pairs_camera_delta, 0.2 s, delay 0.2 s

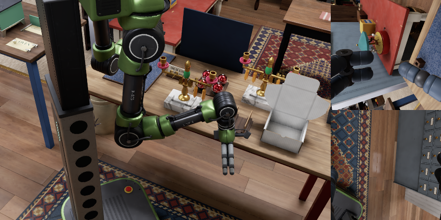R 228 204 1321, 6 100 4, -17 5 -98, 126, tips 0 -75 146, 12 74 147, -12 74 147. L -62 -441 2011, 19 -26 95, -18 94 30, 29, tips 0 24 130, 12 -22 131, -12 -22 131. Base. Camera 1221, 5 -75 -66

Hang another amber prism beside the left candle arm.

R: position x=+0 y=+0 z=+0 thumb thumb_x=+0 thumb_y=+0 thumb_z=+0 index index_x=+0 index_y=+0 index_z=+0 middle middle_x=+0 middle_y=+0 middle_z=+0 | L: position x=-93 y=+48 z=+83 rotation rx=-17.2 ry=+1.0 rz=-50.5 grip=+1 thumb thumb_x=+0 thumb_y=+0 thumb_z=+0 index index_x=+0 index_y=+0 index_z=+0 middle middle_x=+0 middle_y=-1 middle_z=+0
